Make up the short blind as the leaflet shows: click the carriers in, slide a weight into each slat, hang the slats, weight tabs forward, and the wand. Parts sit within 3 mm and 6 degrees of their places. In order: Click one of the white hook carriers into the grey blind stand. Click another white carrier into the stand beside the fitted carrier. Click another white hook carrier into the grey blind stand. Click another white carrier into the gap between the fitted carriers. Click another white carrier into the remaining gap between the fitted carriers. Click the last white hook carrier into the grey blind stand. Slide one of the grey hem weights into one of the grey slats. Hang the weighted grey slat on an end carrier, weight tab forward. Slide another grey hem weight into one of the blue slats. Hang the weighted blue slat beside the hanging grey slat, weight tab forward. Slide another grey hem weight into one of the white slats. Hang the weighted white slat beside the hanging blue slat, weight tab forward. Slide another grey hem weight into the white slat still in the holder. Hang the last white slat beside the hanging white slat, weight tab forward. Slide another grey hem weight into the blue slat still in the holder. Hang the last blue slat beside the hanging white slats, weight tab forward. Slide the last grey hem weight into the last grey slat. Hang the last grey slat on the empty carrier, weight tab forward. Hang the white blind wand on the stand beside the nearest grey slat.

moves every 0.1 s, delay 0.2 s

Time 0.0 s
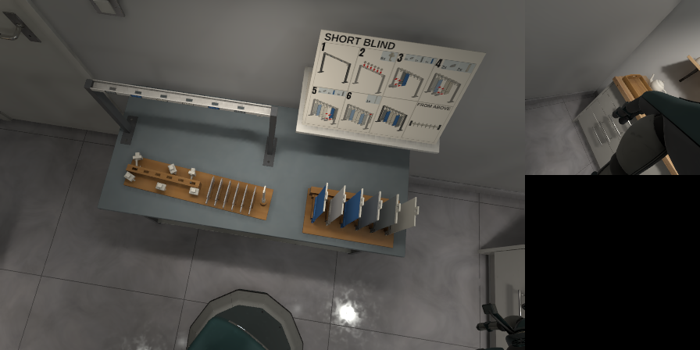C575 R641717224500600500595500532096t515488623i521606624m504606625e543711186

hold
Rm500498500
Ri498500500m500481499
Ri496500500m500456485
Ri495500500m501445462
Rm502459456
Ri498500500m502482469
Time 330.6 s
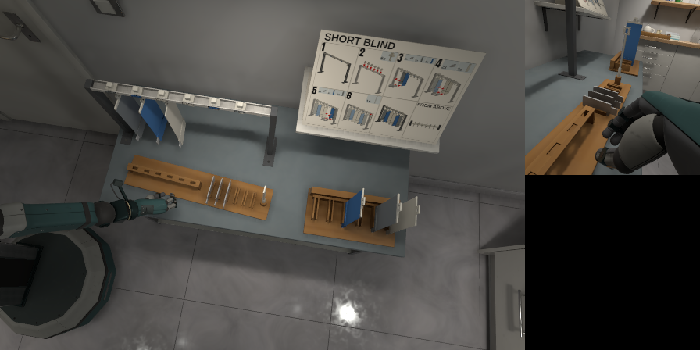C575 R421809312516584552597496476015t515532625i521562625m504562625e329703268

B555500500
B559500500
B559500500
B555500500
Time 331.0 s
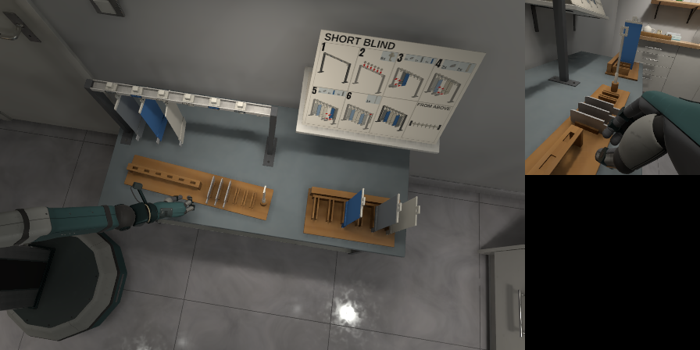C575 R442809309516584552597496476015t515532625i521562625m504562625e353703265

B547500500
B536500500
B521500500
hold
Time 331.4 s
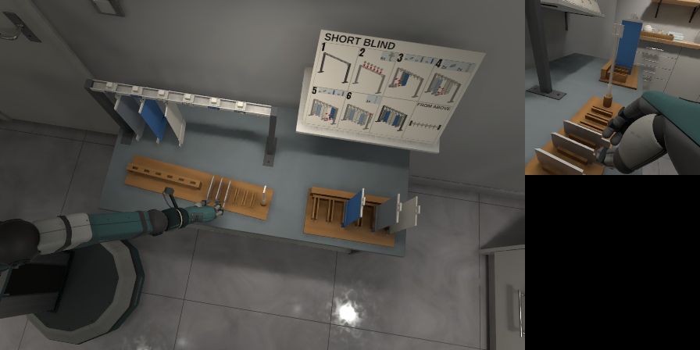C575 R465810306516584552597496476015t515532625i521562625m504562625e374703262

hold
hold
hold
hold
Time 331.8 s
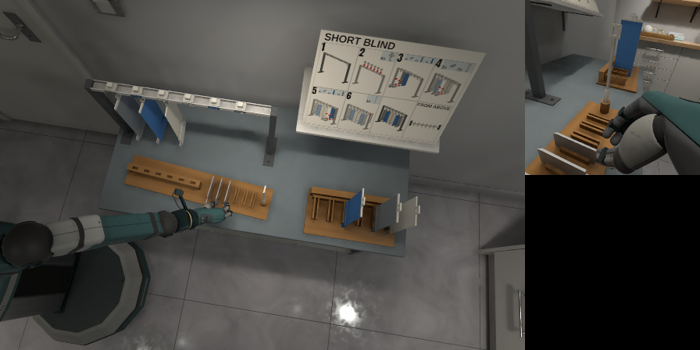C575 R467809305516584552597496476015t515532625i521562625m504562625e375703261

hold
hold
R502510501
R505520503
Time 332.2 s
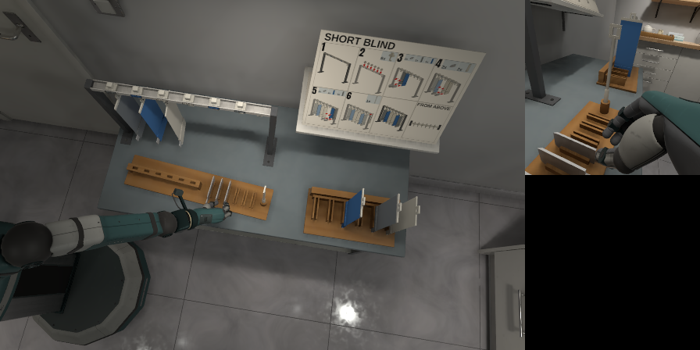C575 R468809305516584552597496476015t515532625i521562625m504562625e375703261

R505523504
R503519503
R502515503
R501513503
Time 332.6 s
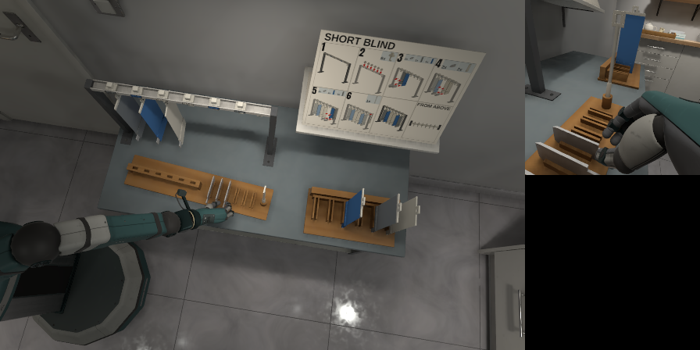C575 R469817307516584552597496476015t515532625i521562625m504562625e378711262

R500508502500500500500
R500502501
R500500500
Rt500506500i500496500m500495500
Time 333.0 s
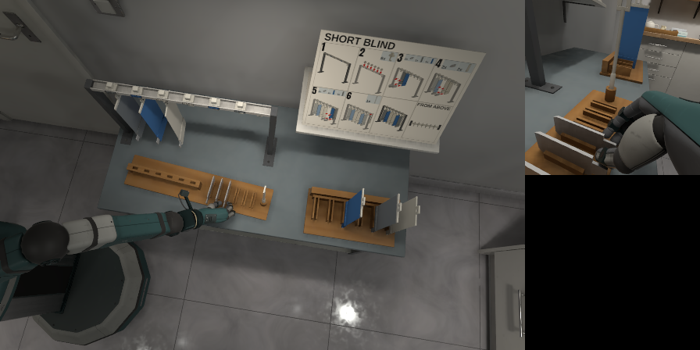C575 R470821308516584552597496477015t515532625i521562625m504562625e378714263

hold
Ri500496500m500495500
Rt500505500i500496500m500495500
Rt500505500i500496500m500495500
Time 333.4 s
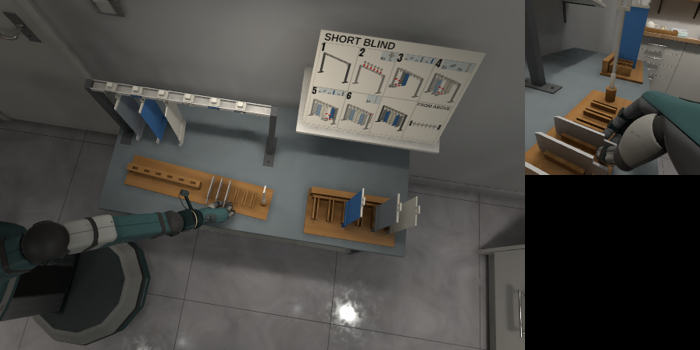C575 R470821308516584552597496477008t515535625i521559625m504559625e378714263

Rt500505500i500495500m500495500
Rt500501500i500495500m500499500
Rt501518493i499490496m500494497
Rt504535482i498481489m501489493
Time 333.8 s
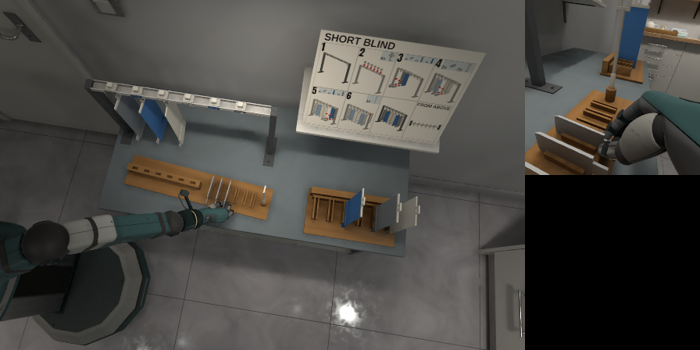C575 R470821308516584552597496477000t515539625i521555626m504554626e378714263

Rt507545470i498473483m501485490
R500499500t507543472
R500493500m500483491
R500486500t506542473i497472484
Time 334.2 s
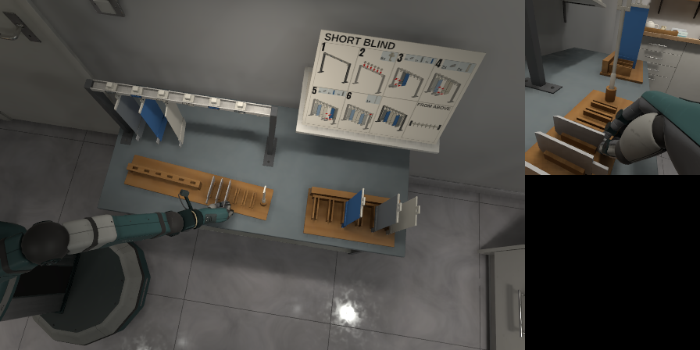C575 R470822308516584552597496477000t516542624i523553625m505554625e378714263

R500481500
R500479500
R500475500
R500473500
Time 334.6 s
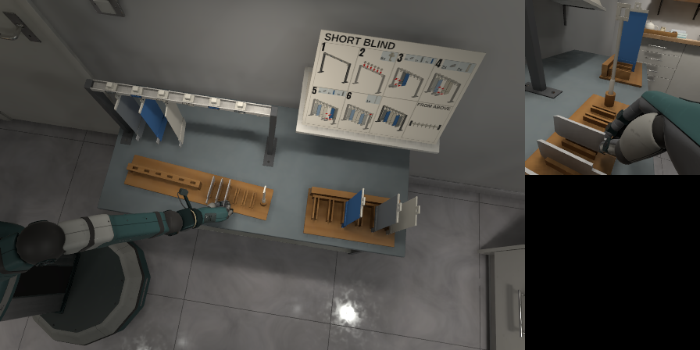C575 R470817308516584552597496476000t516542624i521554625m505554625e377710263

R500477500
R500483500
R500491500
hold
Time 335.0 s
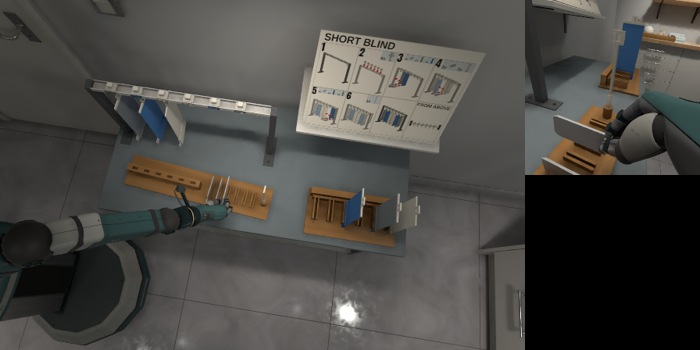C575 R470806308516584552597496476000t516542624i522554625m505554626e375702262

hold
hold
R488496495
R475492489
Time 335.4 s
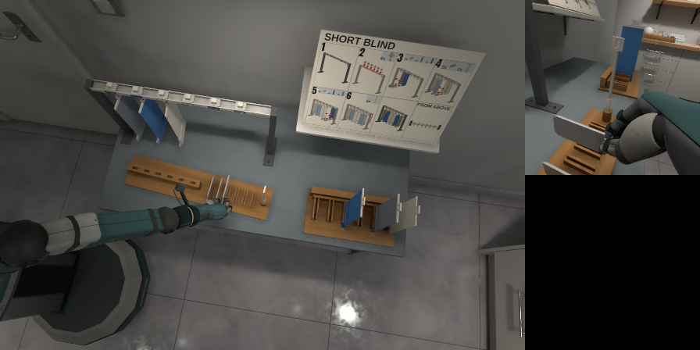C575 R470804308516584552597496476000t516542624i522554625m505554626e374701262

R460488483499500499500
R448485478499499499500
R441483475499499499500
R438482474
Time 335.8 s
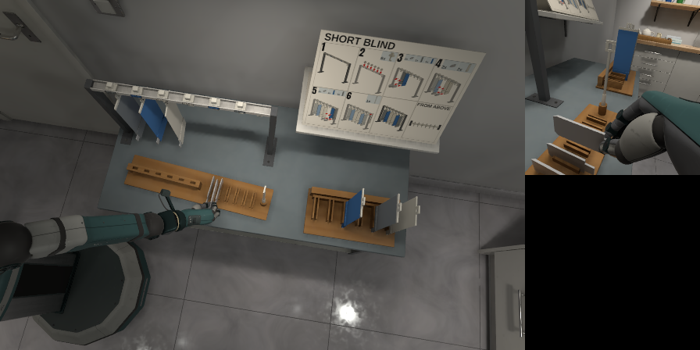C575 R457800302517584552597495477000t516542624i522554625m505554626e371692260

R437483474499500500500
R440484476499499500500
R448486480499499500500
R458488484499499500500
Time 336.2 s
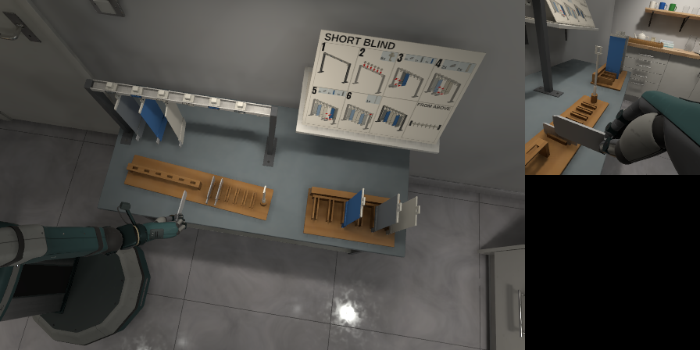C575 R428792288518584550597493477000t516542624i522554625m505554626e356671253

R469492488499500500500
R479494492
R489497496
hold
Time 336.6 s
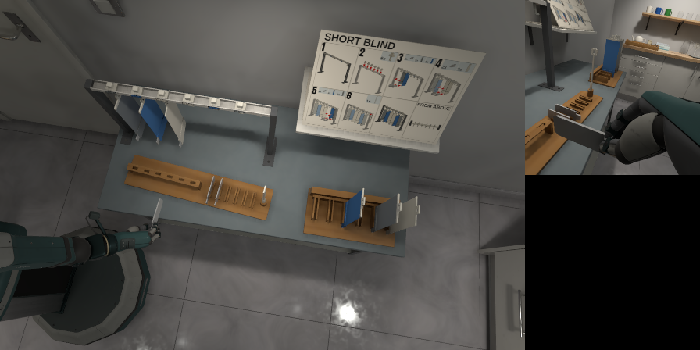C575 R414788282519585549597492477000t516542624i521554625m505554626e348664250

Rt507542473m500483490
hold
hold
B503500500
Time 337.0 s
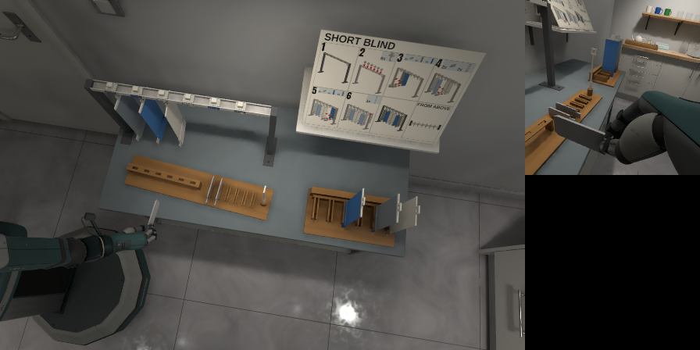C575 R414788282518585549597492477000t516542624i521554625m504554625e348664250

B508500500
B515500500
B521500500
B527500500
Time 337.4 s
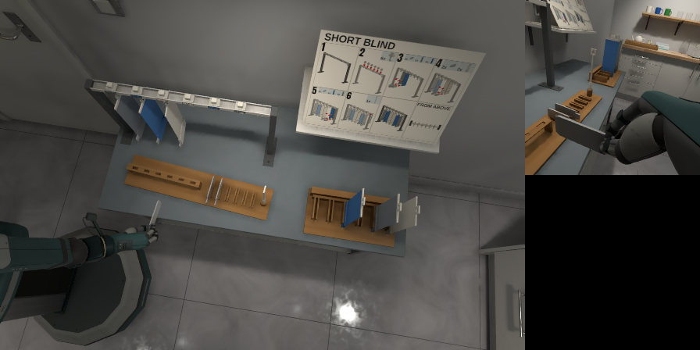C575 R416788282519585549597492477000t516542624i521554625m503553625e349664250

B533500500
B539500500
B544500500
B549500500
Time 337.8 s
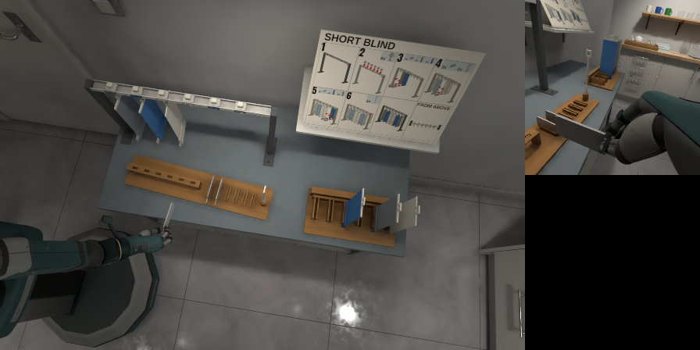C575 R428788280519585549597492477000t516542624i521554625m503553625e360664248

B553500501
B557500501
B561500501
B564500500
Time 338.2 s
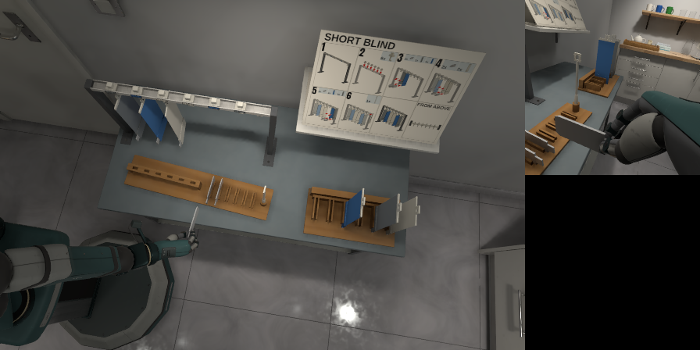C575 R449788277518585549597492478000t516542624i521554625m503553625e380664245

B567500500
B570500500
B572500500
B573500500
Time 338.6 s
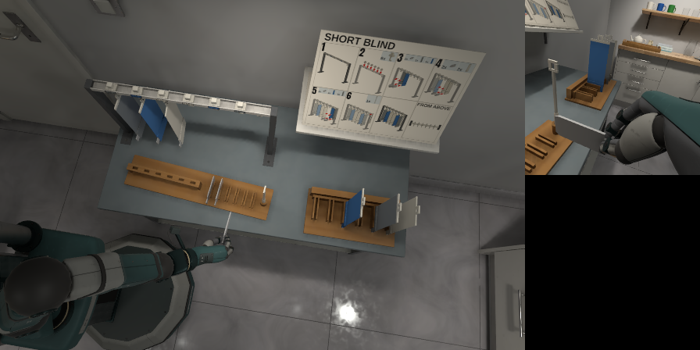C575 R477788273518585549597492478000t516542624i521554625m503553625e407664241

B574500501
B575500501
B574500500
B573500500
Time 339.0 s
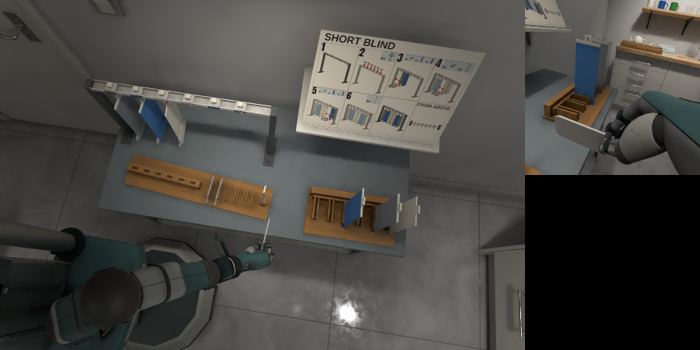C575 R512788267518585549597492478000t516542624i521554625m503553625e447664235

B573500500
B571500501
B569500500
B566500500
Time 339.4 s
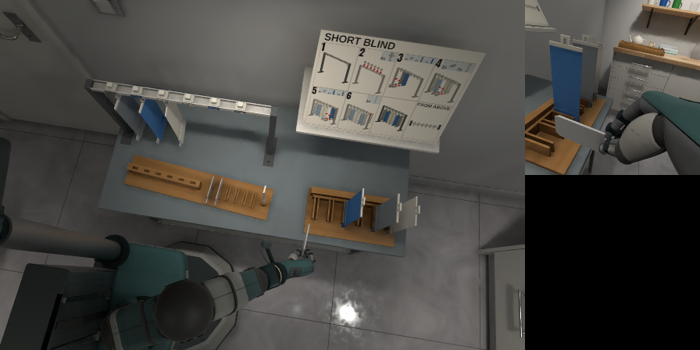C575 R543788263518585549597492478000t516542624i521554625m503553625e478664230

Rt506541474i497471483m502483490 B562500500
B559500501
B556500501
B551500500
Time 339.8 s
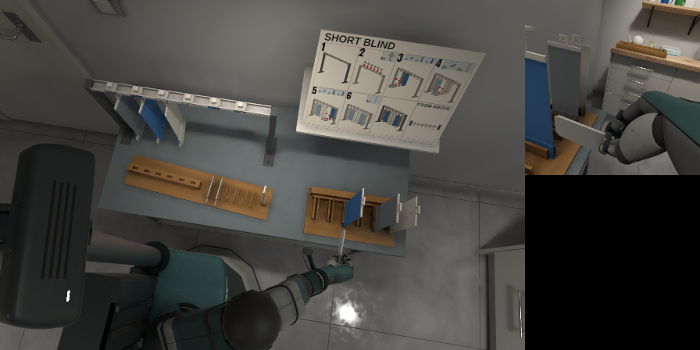C575 R567788259518585549597492478000t516542624i521554625m504553625e498664227

B545500500
B540500500
B536500500
B530500500
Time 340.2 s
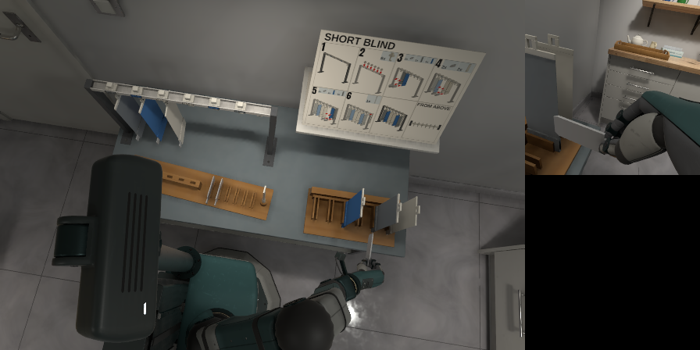C575 R588788256518585549597492478000t516542624i521554625m505553625e520664224

B525500500
B518500500
B512500500
B506500500
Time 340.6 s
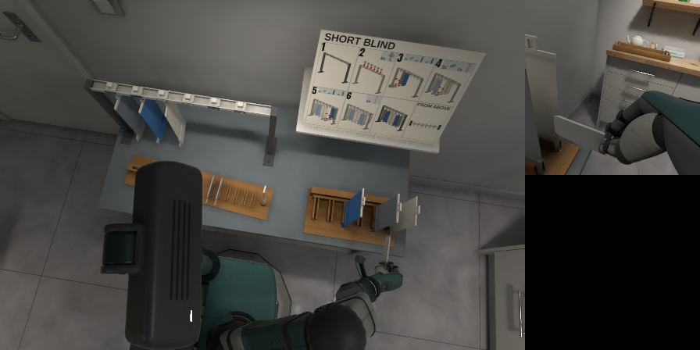C575 R600788255518585549597492478000t516542624i521554625m505553625e534664222

hold
hold
R503511500
R508525501
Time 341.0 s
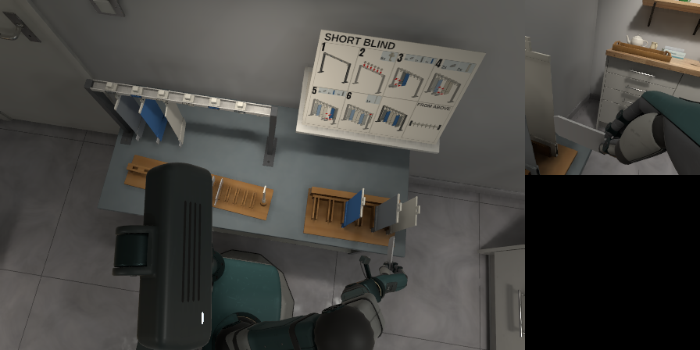C575 R603788254518585549597492478000t516542624i521554625m505553625e537664222

R513540502
R514547502
R513546501
R512540500
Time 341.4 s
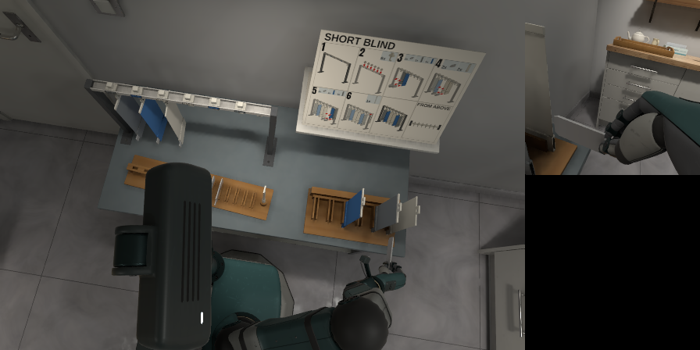C575 R607803255518585549597492478000t516542624i521554625m505553625e550676226

R509530500500500499500
R506520500
R503510499
hold
